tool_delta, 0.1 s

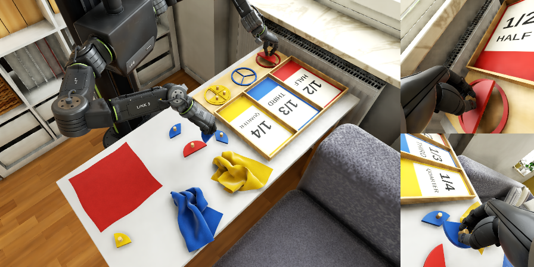R -19 824 603, 0 100 0, 97 0 -24, 4, tips 12 32 105, 20 47 104, 5 49 105, -9 36 47, -18 35 43. L 275 873 1070, 0 100 0, -97 0 -23, 4, tips 12 -32 105, 20 -46 105, 5 -49 105, -9 -36 47, -18 -35 43. Base. Camera 926, -4 81 58, 100 5 0

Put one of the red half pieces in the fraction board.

R500500500500500500496t500511496i499496498m500493497r500499500l500500500 L493488503500498502496t500492498i499504499m499506497r500500500l500500500 B500500500
